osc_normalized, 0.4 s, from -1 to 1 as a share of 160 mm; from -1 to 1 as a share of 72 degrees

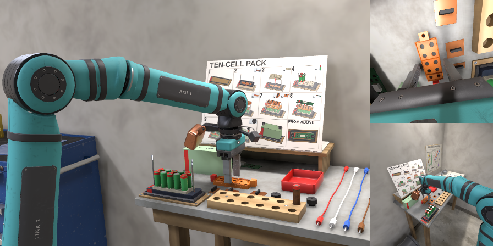R 668 175 29, 0 0 -100, -79 -61 0, 58. Base. Camera 140 -806 412, 36 91 -19, 92 -38 -7

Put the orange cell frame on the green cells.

[0.002, -0.001, -0.059, 0.000, 0.000, 0.000, -0.05, 0.000, 0.000, 0.000]
